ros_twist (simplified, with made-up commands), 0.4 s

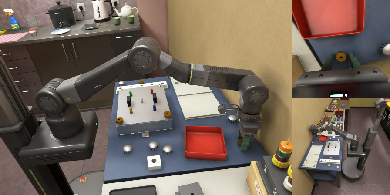R 780 -219 16, 0 0 -100, 25 97 0, 49. Base. Camera 438 -750 608, 0 84 -54, 99 -7 -10

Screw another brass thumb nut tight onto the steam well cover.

twist: {linear: {x: 0.000, y: 0.000, z: -0.013}, angular: {x: 0.00, y: 0.01, z: 0.00}}
gripper: {position: 0.001}
cmd_vel: {linear: {x: 0.000, y: 0.000}, angular: {z: 0.000}}
